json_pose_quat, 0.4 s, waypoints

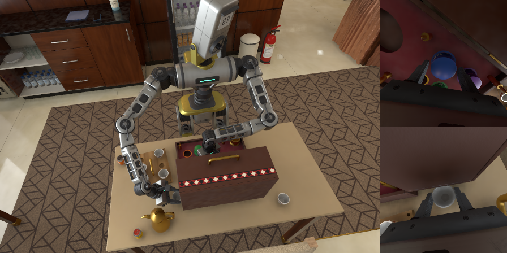R 509 -232 42, 0 67 -74, 100 0 0, 52. L 350 -39 67, 0 0 -100, 34 -94 0, 70. Base. Camera 950 -186 1105, -64 6 -77, 16 99 -5
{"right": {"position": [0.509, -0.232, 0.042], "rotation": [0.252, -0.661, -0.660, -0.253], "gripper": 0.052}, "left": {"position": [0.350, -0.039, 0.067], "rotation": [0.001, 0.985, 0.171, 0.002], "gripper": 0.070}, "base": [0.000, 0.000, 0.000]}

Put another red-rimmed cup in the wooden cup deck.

{"right": {"position": [0.498, -0.243, 0.064], "gripper": 0.042}, "left": {"position": [0.351, -0.027, 0.092], "rotation": [-0.001, 0.985, 0.174, -0.001]}}
